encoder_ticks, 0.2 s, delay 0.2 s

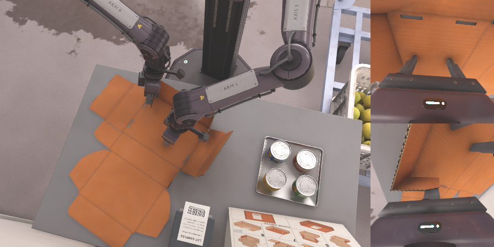R joints 93 18 -123 109 -61 -30 63, 441 -75 56, 38 -6 -92, 84 45 31, 0. L joints 80 21 -110 76 -57 4 48, 502 49 16, -3 -21 -98, 99 -16 0, 79. Torso joints 770. Base. Camera 833 269 1119, -32 -17 -93, -42 91 -2
3102,2256,649,3285,1350,1710,2761,0,2958,2283,802,2917,1404,2097,2589,79,770,0,0,2048

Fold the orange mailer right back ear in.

3117,2414,604,3347,1428,1678,2450,0,2947,2277,795,2902,1416,2095,2581,79,769,0,0,2048
